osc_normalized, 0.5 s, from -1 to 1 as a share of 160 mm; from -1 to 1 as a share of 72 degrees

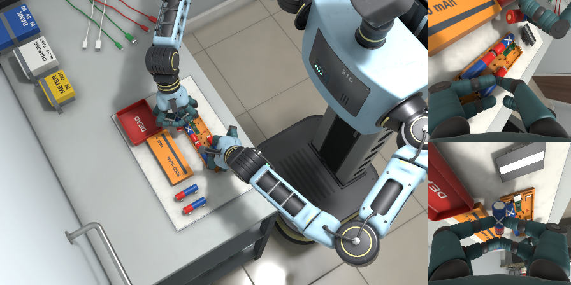R 464 -182 62, 8 37 -93, -95 31 5, 8, tips 19 -12 108, 19 12 108, -19 5 108, -19 -5 108. L 402 -85 38, 0 -66 -75, -63 -58 52, 0, tips 1 0 133, 19 -13 106, -19 -12 106, -19 12 105. Base. Camera 683 388 1340, -20 -34 -92, -85 52 -1

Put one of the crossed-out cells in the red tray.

[0.423, -0.271, -0.037, 0.017, 0.038, -0.274, 1.00, 0.000, 0.051, -0.063, 0.000, -0.044, -0.100, 0.000, -0.052, -0.095, 0.000, 0.052, -0.095, 0.000, 0.000, 0.000, 0.000, 0.000, 0.000, 1.00, 0.004, 0.002, 0.007, 0.000, 0.000, 0.000, 0.000, 0.000, 0.000, 0.000, 0.000, 0.000, 0.000, 0.000, 0.000]
